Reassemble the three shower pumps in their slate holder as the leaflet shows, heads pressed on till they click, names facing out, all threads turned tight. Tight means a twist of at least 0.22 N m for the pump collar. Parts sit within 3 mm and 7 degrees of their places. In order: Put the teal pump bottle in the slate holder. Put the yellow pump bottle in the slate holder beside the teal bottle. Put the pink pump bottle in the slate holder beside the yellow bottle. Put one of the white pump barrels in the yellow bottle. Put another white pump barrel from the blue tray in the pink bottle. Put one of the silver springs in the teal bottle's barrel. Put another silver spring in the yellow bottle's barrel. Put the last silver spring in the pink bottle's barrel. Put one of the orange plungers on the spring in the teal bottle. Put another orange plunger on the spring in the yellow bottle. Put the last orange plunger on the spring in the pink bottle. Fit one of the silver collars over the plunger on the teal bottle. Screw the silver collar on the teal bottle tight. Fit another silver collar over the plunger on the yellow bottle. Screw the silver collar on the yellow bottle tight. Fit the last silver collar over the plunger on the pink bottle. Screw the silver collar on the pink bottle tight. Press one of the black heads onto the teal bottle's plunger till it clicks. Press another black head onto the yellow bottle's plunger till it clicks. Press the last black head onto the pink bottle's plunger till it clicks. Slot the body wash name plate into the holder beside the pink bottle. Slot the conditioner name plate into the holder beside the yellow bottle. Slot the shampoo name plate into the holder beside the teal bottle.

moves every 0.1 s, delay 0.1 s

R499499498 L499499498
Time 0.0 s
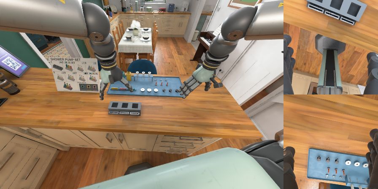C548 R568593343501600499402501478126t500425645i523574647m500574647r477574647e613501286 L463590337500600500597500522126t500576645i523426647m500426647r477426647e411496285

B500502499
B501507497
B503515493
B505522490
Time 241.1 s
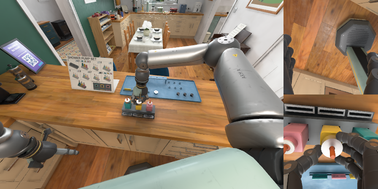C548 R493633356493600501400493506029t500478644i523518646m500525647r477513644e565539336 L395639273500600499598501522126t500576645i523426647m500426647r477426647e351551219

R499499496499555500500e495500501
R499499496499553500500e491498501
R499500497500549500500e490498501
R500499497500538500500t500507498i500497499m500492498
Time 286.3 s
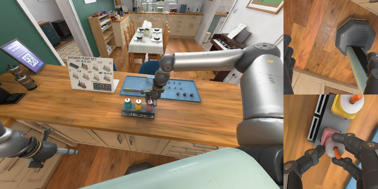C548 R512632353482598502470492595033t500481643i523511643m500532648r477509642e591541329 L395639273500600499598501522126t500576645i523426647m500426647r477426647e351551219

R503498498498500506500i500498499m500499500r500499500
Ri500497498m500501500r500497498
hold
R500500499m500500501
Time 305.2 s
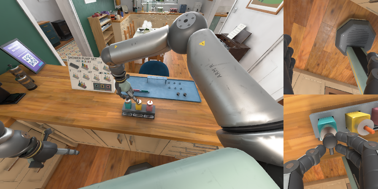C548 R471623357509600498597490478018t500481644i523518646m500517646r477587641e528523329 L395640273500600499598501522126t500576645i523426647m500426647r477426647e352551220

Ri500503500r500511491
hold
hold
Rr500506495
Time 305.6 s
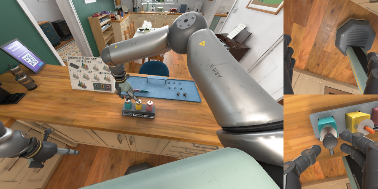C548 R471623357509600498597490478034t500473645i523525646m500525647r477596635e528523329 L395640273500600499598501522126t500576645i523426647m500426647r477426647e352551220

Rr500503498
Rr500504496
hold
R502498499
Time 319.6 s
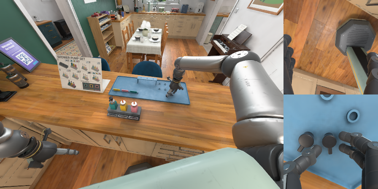C548 R564656395506600504583493556028t500476645i523521646m500521646r477601629e586548332 L395639273500600499598501522126t500576645i523426647m500426647r477426647e351551219

Rt500511500i500490500m500495500
R501499498t500506500i500495500m500495500
Rt500501499i500499499m500498499
Rt500503498i500496498m500495498r500497503
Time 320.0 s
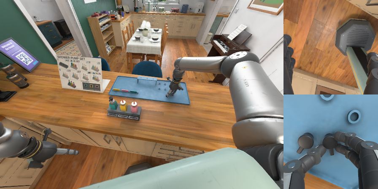C548 R564657395506600504583493556014t500483646i523515647m500515647r477603629e586549332 L395639273500600499598501522126t500576645i523426647m500426647r477426647e351551219

Rt500507496i500494497m500494497r500494505
Rt500509497m500494498r500494505
Ri500494498r500494505
R500498499t500511496i500492497m500492498r500494505
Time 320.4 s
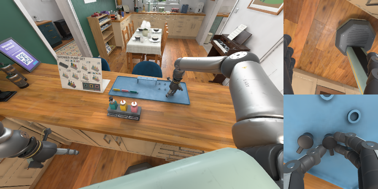C548 R564657395506600504583493556012t500484645i523514646m500513646r477597634e586549332 L395639273500600499598501522126t500576645i523426647m500426647r477426647e351551219

R500493499t500519491i500485494m500486494r500493505
R498486498500501500500t500526486i500478490m500480491
R487479493500503500500t500526486r500496503
R474473487500506500500i500478489m500480490r500495503
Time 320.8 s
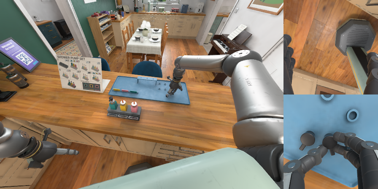C548 R563653395506600504584493554008t500486644i523513646m500511646r477590639e586547332 L395639273499600499598501522126t500576645i523426647m500426647r477426647e351551219

R461472480500509500500m500480491
R452474476499512500500r500498501
R448476475499512500500r500497501
R448477475499512500500
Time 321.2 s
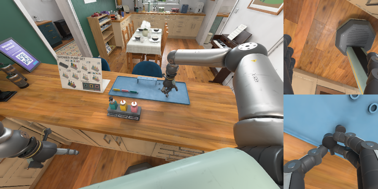C548 R543641385506600503591493540008t500486644i523513646m500511646r477586642e583541332 L395639273500600499598501522126t500576645i523426647m500426647r477426647e351551219

R448476474500512500500r500496502e474484506
R449476474500512500500r500495502e469478505
R448475474499513501500e466478504
R449476474499513500500r500496502e462480503
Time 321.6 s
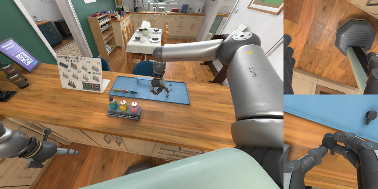C548 R523632376507600502597493525008t500486644i523513646m500511646r477581644e575535334 L395639273500600499598501522126t500576645i523426647m500426647r477426647e351551219

R449476474499512500500e460477500
R449477474499512500500e460479498
R450477475500513501500e459479495
R450476475500512501500e458480493
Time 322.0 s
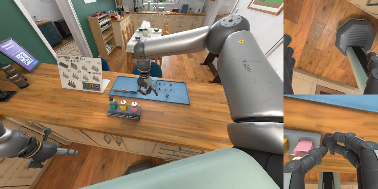C548 R500622365507600500600493506008t500486644i523513646m500511646r477578645e559525334 L395639273500600499598501522126t500576645i523426647m500426647r477426647e352551219

R449475474499512500500e455480490
R449476474499512500500e455485489
R451478475500512500500e457488487
R455483477500512500500e459489485
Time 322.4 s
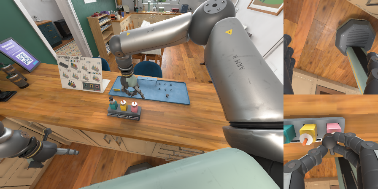C548 R478612355507600499599493488008t500486644i523513646m500511646r477578645e541516329 L395639273500600499598501522126t500576645i523426647m500426647r477426647e352551220

R464497481500509501500e466499490
R476513487499506501500e476511498
R489518494
R498515499
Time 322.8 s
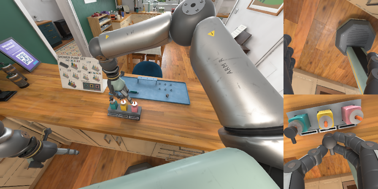C548 R464613348507600498597492475008t500486644i523513646m500511646r477578645e527516326 L395639274500600499598501522126t500576645i523426647m500426647r477426647e352551220

R502509499
hold
hold
hold
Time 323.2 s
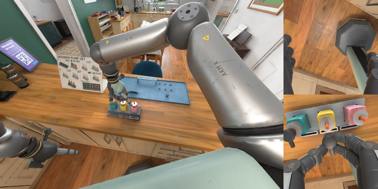C548 R463616348507600498597493476008t500486644i523513646m500511646r477578645e526518326 L395639273500600499598501522126t500576645i523426647m500426647r477426647e352550220

hold
hold
R503499500
R503499500
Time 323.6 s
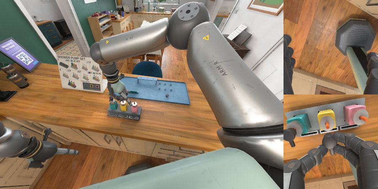C548 R463616348507600498597493476008t500486644i523513646m500511646r477578645e526518326 L395639273500600499598501522126t500576645i523426647m500426647r477426647e352550220

hold
hold
hold
R502502503501502500500
R502504507500503499500
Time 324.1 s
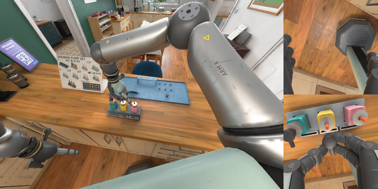C548 R464616348507600498597493475008t500486644i523513646m500511646r477578645e526518326 L395639273500600499598501522126t500576645i523426647m500426647r477426647e352550220

R502506507500503499500
R502507506500503499500
R502507503500502500500
R502506500
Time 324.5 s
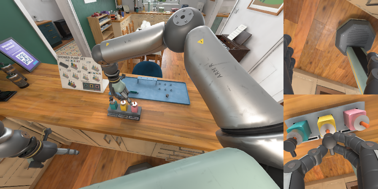C548 R464619351508600497595491471008t500486644i523513646m500511646r477578645e524521327 L395640273500600499598501522126t500576645i523426647m500426647r477426647e352550220

R502505499
R502505499
hold
hold
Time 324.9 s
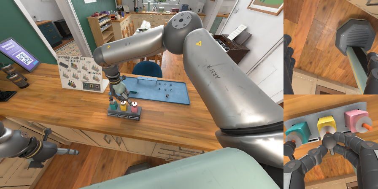C548 R464621352508600498595492471008t500486644i523513646m500511646r477578645e524522327 L395639273500600499598501522126t500576645i523426647m500426647r477426647e352550220

hold
hold
hold
R501500498
hold
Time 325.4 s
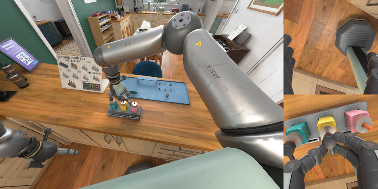C548 R464621352508600498595492471008t500486644i523513646m500511646r477578645e524522328 L395639273500600499598501522126t500576645i523426647m500426647r477426647e352550220

hold
hold
R502501499499500500500t500526486i500476488m500479490
R502502499498501500500
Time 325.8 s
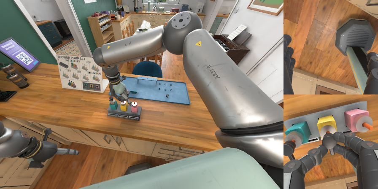C548 R464621351508600497595492471008t500486644i523513646m500511646r477578645e524522328 L395639273500600499598501522126t500576645i523426647m500426647r477426647e352550220

R502505500497501500500
R502507500497500501500
R502508499497499501500
R502508499497500500500
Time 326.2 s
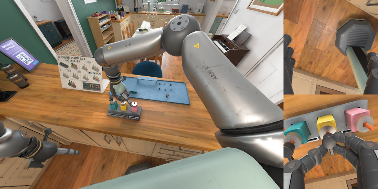C548 R464623352507600494595491470007t500486644i523513646m500511646r477578645e524524328 L395640273500600499598501522126t500576645i523426647m500426647r477426647e352550220

R502508499498500500500
R501506499
R501501499501500500500
R502498498502500500500
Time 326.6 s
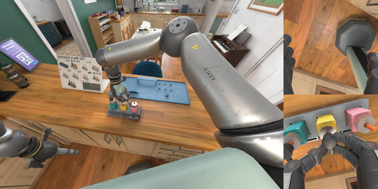C548 R464624352507599492595491471007t500486644i523513646m500510646r477578645e523525328 L395640274500600499598501522126t500576645i523426647m500426647r477426647e352550220

R502496498503500500500
R501494498503500500500
R501494499i500476488m500483491
hold
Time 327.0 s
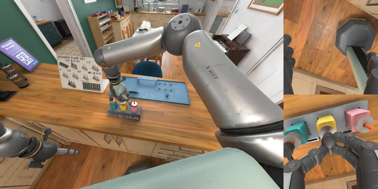C548 R464622351508600496595492470004t500487643i523512646m500508645r477578645e524523328 L395639273500600499598501522126t500576645i523426647m500426647r477426647e352550220

hold
hold
R502500499500498500500
R502500499500495499500
R503501498500491500500
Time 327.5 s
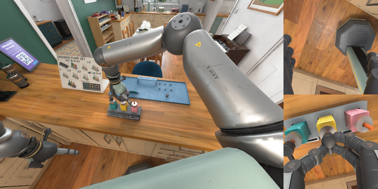C548 R464622351508600496595492471004t500487643i523512646m500509645r477578645e524523328 L395639273500600499598501522126t500576645i523426647m500426647r477426647e352550220

R503502498501489500500
R503502499501490500500
R502501499500493500500t500519491i500481492m500487494
Rt500507497i500493497m500495498
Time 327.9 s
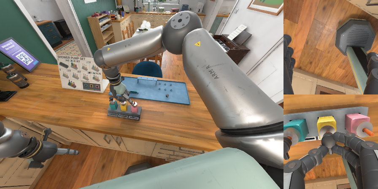C548 R465623351509600498598491485004t500487643i523512646m500509645r477578645e524522327 L395639273500600499598501522126t500576645i523426647m500426647r477426647e352550220

R501499499t500499500i500501500m500501500
hold
hold
Rt500500499i500500499m500501500
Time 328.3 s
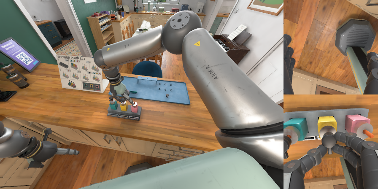C548 R465623351509600498599491488008t500485644i523515646m500510646r477578645e523522327 L395639273500600499598501522126t500576645i523426647m500426647r477426647e352550220

Rt500498500i500502500m500503500
Rt500492500i500506500m500510500r500508496
Rt500487501i500511500m500515501r500514492
Rt500490501i500508500m500511501r500517489
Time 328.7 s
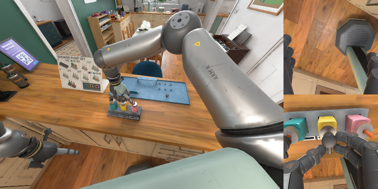C548 R465623351509600498599491488014t500482644i523518646m500514646r477579645e523522327 L395639273500600499598501522126t500576645i523426647m500426647r477426647e352550220

Rt500495501r500513491
Ri500501500r500511492
hold
Rr500505496
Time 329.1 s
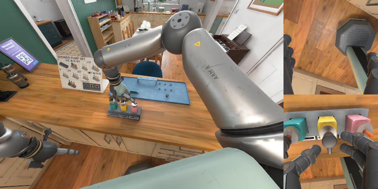C548 R465623351509600498599491488033t500473645i523525646m500524646r477597634e523522327 L395639273500600499598501522126t500576645i523426647m500426647r477426647e352550220

hold
Rr500502498
hold
R502498499
R502493499
R502487499
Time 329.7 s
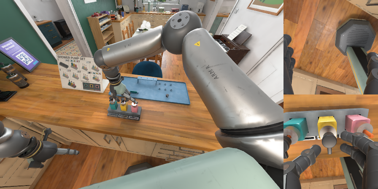C548 R465623351509600498599491488033t500473645i523525646m500524646r477602629e523522327 L395639273500600499598501522126t500576645i523426647m500426647r477426647e352550220

R507478502
R516474506
R532487512
R546506518500500501500
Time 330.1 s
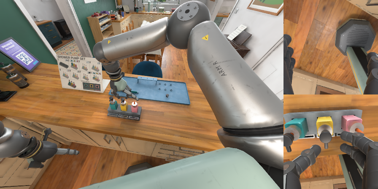C548 R468615353509600498599491487033t500473645i523525646m500524646r477602629e527517326 L395640273500600499598501522126t500576645i523426647m500426647r477426647e352550220

R553517522
R553521523
R551522522501500500500
R550521520501501500500
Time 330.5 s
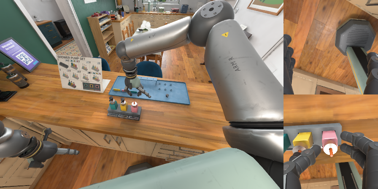C548 R488620362508600498599492487033t500473645i523525646m500524646r477602629e543518331 L395639273500600499598501522126t500576645i523426647m500426647r477426647e351550220

R550520520e535517507
R552521521e537523507
R552521522e535524505
R552521522501501501500e531521503
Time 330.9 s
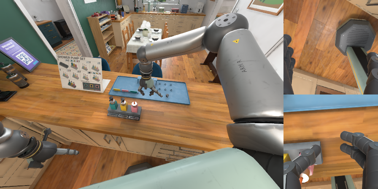C548 R509630371508600498599492487033t500473645i523525646m500524646r477602629e559525334 L395639273500600499598500522126t500576645i523426647m500426647r477426647e352551219

R551521522e531522501
R550521521e527522500
R551522521e523526500
R549520521e519522499
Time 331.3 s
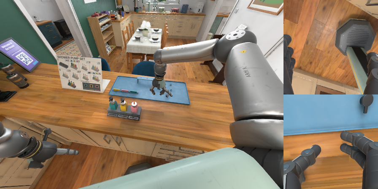C548 R531640381507600498599493486033t500473645i523525646m500524646r477602629e573535334 L395639273500600499598501522126t500576645i523426647m500426647r477426647e351551219

R544518518501501500500e514518499
R537515515e511517499
R526510510e508514499
R516505505
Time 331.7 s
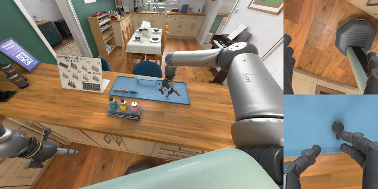C548 R549648389506600498599494485033t500473645i523525646m500524646r477602629e580543333 L395639273500600499598501522126t500576645i523426647m500426647r477426647e351551219

R507502502
hold
hold
hold
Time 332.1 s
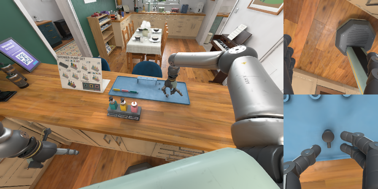C548 R554649391506600499599493485033t500473645i523525646m500524646r477602629e582545333 L395639273500600499598501522126t500576645i523426647m500426647r477426647e351551219

hold
hold
R500499499
hold
R500499499
R500499499
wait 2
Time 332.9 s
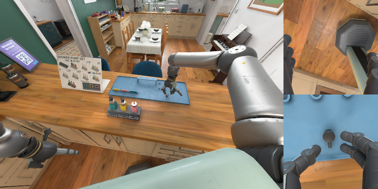C548 R553649391507600499599493485033t500473645i523525646m500524646r477602629e581545333 L395639273500600499598501522126t500576645i523426647m500426647r477426647e351551219

R501503499
R501507498
R500511498
R500514499t500502500i500499500m500499500
R501513499t500505500i500496500m500495500
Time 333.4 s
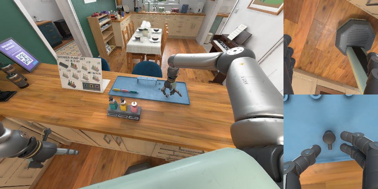C548 R553652391506600499599493485033t500473645i523525646m500524646r477602629e581546334 L395639273500600499598501522126t500576645i523426647m500426647r477426647e351551219

R501509499t500509500i500492500m500492500
R501504498t500511500i500490500m500489500
Rt500511500i500489500m500490500
Rt500503499i500498500m500498500r500499501
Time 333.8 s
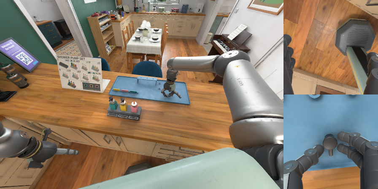C548 R553657391507600499599493485019t500481645i523519646m500517647r477602629e580549334 L395639273500600499598501522126t500576645i523426647m500426647r477426647e351551219

Rt500505498i500497499m500496499r500497503
Rt500507497i500496498m500495498r500494505
Rt500508497i500494498m500494498r500494505
Ri500494498m500494498r500494505
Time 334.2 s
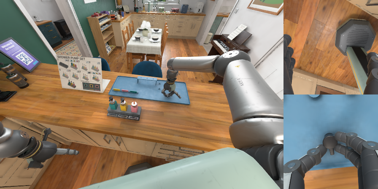C548 R553656391507600499599493485012t500484645i523516646m500514647r477600632e580549334 L395639273500600499598501522126t500576645i523426647m500426647r477426647e351551219

Rr500494505
R501498499t500510496i500492497m500492497r500493505
R500493499t500518492i500485494m500486494r500494504
R498487498t500526486i500478490m500480490r500495503
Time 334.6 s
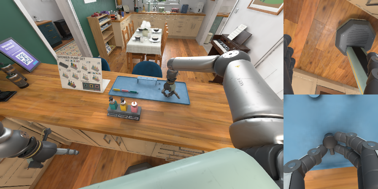C548 R553656391507600499599493485010t500485644i523515646m500513646r477592638e580549334 L395639273500600499598501522126t500576645i523426647m500426647r477426647e351551219

R490479492500501500500t500526486m500480490r500495503
R480472485i500478489r500494503
R468470477500501500500r500495503
R459471472500502500500r500495503
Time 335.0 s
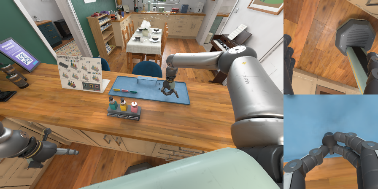C548 R549648388506600499599493484004t500488643i523514646m500510645r477586641e582544333 L395639273499600499598501522126t500576645i523426647m500426647r477426647e351551219

R455473470500502500500i500477490r500495502
R455473469500502500500r500497501e485484502
R455473469e477476502
R456473469499502500500i500477489r500498501e475478502
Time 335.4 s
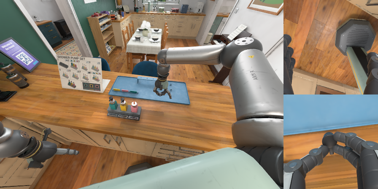C548 R530636376507600500598493482004t500488643i523514646m500510645r477580644e579537333 L395639273500600499598501522126t500576645i523426647m500426647r477426647e351551219

R456473468e472475500
R455473468499502500500e470475499
R455472469e466472496
R456473469499502501500e466475495
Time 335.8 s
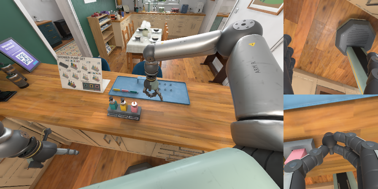C548 R511625363507600500597493479004t500488643i523514646m500510645r477578645e567526333 L395639273500600499598501522126t500576645i523426647m500426647r477426647e351551219

R457473470e467479494
R459475470499501500500e465479492
R464485474499501500500t500523488m500483492e467485493
R471496479500501500500e474496497
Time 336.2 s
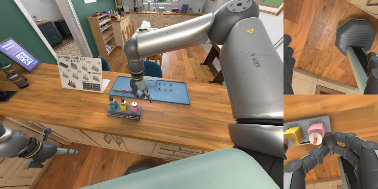C548 R491614350507600499597493477004t500488643i523514646m500510645r477578645e553515330 L395639273500600499598501522126t500576645i523426647m500426647r477426647e352551220

R484506488500501501500e484504501
R496510496
R503507500
hold
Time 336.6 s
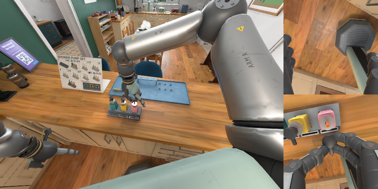C548 R483615345507600499597493475004t500488644i523514646m500510645r477578645e546515330 L395640273500600499598501522126t500576645i523426647m500426647r477426647e352550220

hold
R500499498
hold
hold
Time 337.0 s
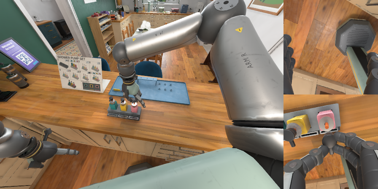C548 R483616344506600499597493475004t500488644i523514646m500510645r477578645e546516330 L395640273500600499598501522126t500576645i523426647m500426647r477426647e351551220

R502502503
R503505507501500500500
R502506507
R502507506501500500500
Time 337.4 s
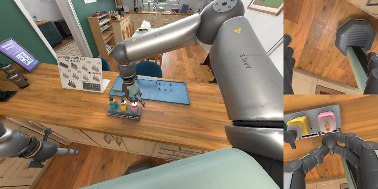C548 R483617346507600499597493475004t500488644i523514646m500510645r477578645e546516330 L395640273500600499598501522126t500576645i523426647m500426647r477426647e352550220

R502507503
R501507500
R501506499t500522488i500477488m500484493
R502504499
